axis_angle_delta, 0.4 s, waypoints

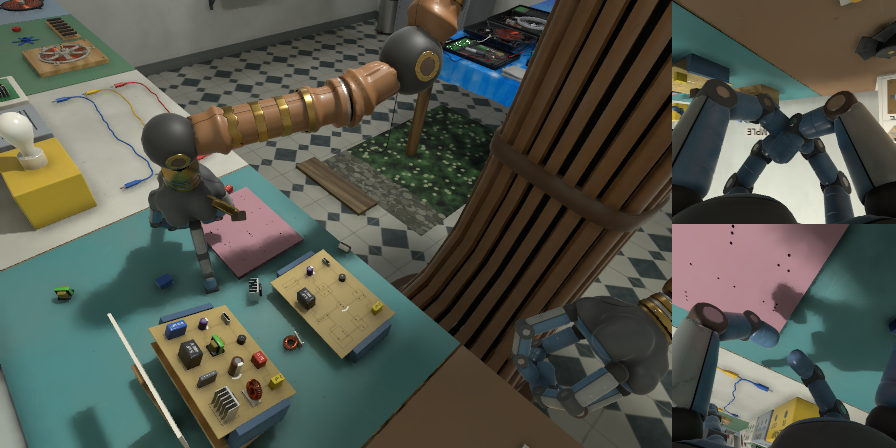R 657 -328 52, -6 -34 -94, 98 -17 0, 21, tips 0 -20 163, 146 0 158, 0 20 163, -147 0 157. L 394 273 135, 73 -26 -63, -18 82 -54, 0, tips 0 -4 129, 9 5 147, -3 -7 149, -8 7 148. Base. Camera 753 308 652, -42 -57 -70, -84 54 6

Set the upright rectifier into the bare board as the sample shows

right position: 1.4 -4.4 -0.1; rotation: -0.99 0.12 0.05 1.7; gripper: 2.1; index: 1.0 0.0 -1.2; middle: 0.0 0.1 0.0; ring: -0.1 0.0 0.0
left position: 0.0 0.0 0.0; rotation: -0.31 -0.94 0.11 0.3; thumb: 0.0 1.2 3.3; index: -0.1 -0.7 -11.9; middle: 0.3 -0.2 -12.2; ring: -0.3 -0.9 -12.3
base: 0.0 0.0 0.0
